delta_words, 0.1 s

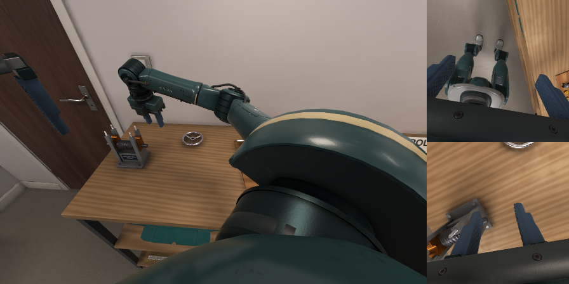R -229 365 532, 2 98 22, 95 6 -32, 44. L -242 126 130, 0 100 0, 58 0 81, 110. Base. Head -54 41. Camera 571, 0 66 75, 100 0 0

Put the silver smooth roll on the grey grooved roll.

R right 61 down 16 away 12 tipnear 2 cw 10 tipleft 2 L right 0
